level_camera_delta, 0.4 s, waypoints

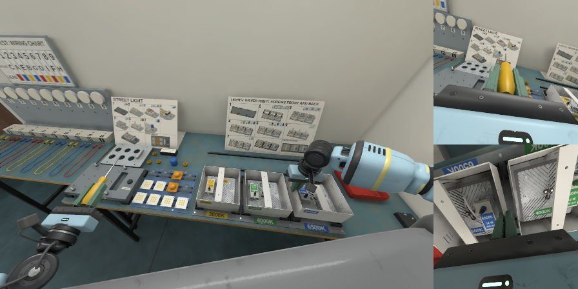R 326 542 327, -1 100 -1, -99 -1 13, 2. L -387 416 254, 4 -1 100, 100 0 -4, 26. Base. Head -8 42. Camera 638, 0 67 74, 100 0 0

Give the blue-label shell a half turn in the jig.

R500501499500499498498 L500500500500500500475 B500500500 E499499
